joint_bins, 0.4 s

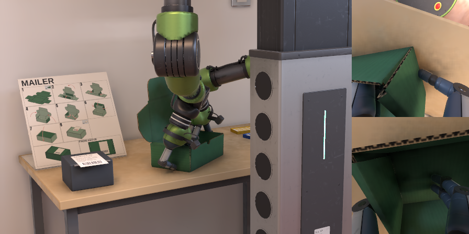R joints -41 7 67 -39 -81 -69, 427 -7 18, 5 6 -100, -50 87 3, 78, tips 0 -44 146, 12 50 146, -12 50 146. L joints -34 -20 92 -27 -84 -32, 317 119 8, 29 -19 -94, -17 95 -25, 17, tips 0 22 129, 12 -16 130, -12 -8 130. Torso joints 780. Base. Camera -1144 843 492, 88 -43 -20, -44 -90 -3

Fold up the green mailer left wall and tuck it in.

128 128 128 128 128 128 165 128 122 129 128 129 129 128 128 128 128 128 128 128 128 128 4 128 128 128 128 128 128 128 128 128 128 128 128 128
